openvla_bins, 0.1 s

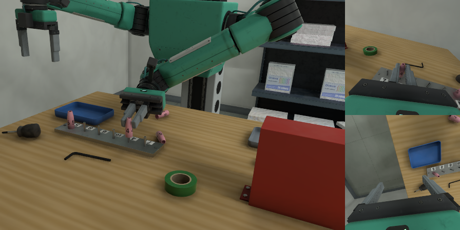R -376 -171 871, -5 94 35, 89 20 -42, 110. L -101 16 734, -25 56 -79, -97 -13 21, 16. Camera 1137, 5 -94 -35

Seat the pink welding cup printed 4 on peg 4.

128 128 128 128 128 128 255 128 131 130 128 128 128 0
